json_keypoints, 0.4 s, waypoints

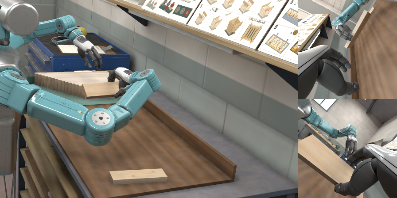R 511 -78 182, -13 62 -77, -10 77 63, 51, tips 15 13 124, 21 80 125, 4 80 125. L 500 147 211, 42 -12 -90, -26 93 -24, 40, tips 15 -19 124, 21 -74 125, 4 -75 125. Base. Camera -123 -1660 696, 42 85 -31, 90 -42 10
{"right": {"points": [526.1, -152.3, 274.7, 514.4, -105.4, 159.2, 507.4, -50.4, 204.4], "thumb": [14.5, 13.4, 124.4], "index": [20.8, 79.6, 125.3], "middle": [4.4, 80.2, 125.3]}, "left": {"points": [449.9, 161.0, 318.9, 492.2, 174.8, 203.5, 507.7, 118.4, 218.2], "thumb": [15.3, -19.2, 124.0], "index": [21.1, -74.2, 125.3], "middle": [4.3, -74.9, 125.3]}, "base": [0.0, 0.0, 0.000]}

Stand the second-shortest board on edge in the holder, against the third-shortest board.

{"right": {"points": [539.2, -67.4, 283.6, 521.8, 1.8, 183.1, 514.2, 38.4, 225.5], "thumb": [18.5, 54.4, 112.3], "index": [20.6, 53.9, 120.0], "middle": [3.9, 65.1, 122.0]}, "left": {"points": [417.3, 150.6, 342.9, 466.0, 129.1, 231.3, 478.8, 79.5, 262.5], "thumb": [15.4, -19.1, 124.0], "index": [21.1, -73.8, 125.4], "middle": [4.3, -74.3, 125.0]}, "base": [0.1, 0.0, 0.000]}
